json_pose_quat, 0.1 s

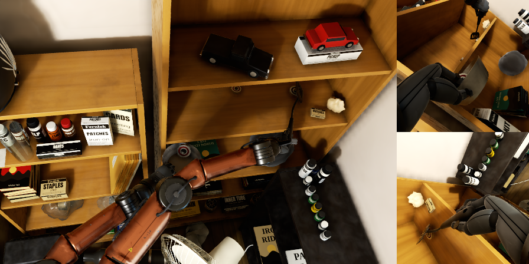R -140 -943 1188, 19 -98 -7, -51 -4 -86, 1, tips 14 32 105, 20 63 109, 4 29 81, -9 36 47. L 115 -613 1068, -2 -58 -81, 6 81 -58, 0, tips 13 -33 104, 17 -43 106, 3 -42 105, -10 -46 101. Camera -170 -172 2214, 23 -48 -85, -82 -57 10
{"right": {"position": [-0.140, -0.943, 1.188], "rotation": [0.116, 0.258, -0.684, 0.672], "gripper": 0.001, "thumb": [0.014, 0.032, 0.105], "index": [0.020, 0.063, 0.109], "middle": [0.004, 0.029, 0.081], "ring": [-0.009, 0.036, 0.047]}, "left": {"position": [0.115, -0.613, 1.068], "rotation": [0.002, 0.033, 0.951, -0.307], "gripper": 0.000, "thumb": [0.013, -0.033, 0.104], "index": [0.017, -0.043, 0.106], "middle": [0.003, -0.042, 0.105], "ring": [-0.010, -0.046, 0.101]}}

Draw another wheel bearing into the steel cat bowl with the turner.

{"right": {"position": [-0.139, -0.943, 1.189], "rotation": [0.114, 0.258, -0.684, 0.673], "gripper": 0.000, "thumb": [0.016, 0.052, 0.097], "index": [0.018, 0.043, 0.105], "middle": [0.005, 0.027, 0.078], "ring": [-0.009, 0.036, 0.048]}, "left": {"position": [0.116, -0.613, 1.069], "rotation": [0.002, 0.033, 0.950, -0.310], "thumb": [0.015, -0.064, 0.087], "index": [0.016, -0.023, 0.096], "middle": [0.004, -0.034, 0.101], "ring": [-0.010, -0.042, 0.099]}}
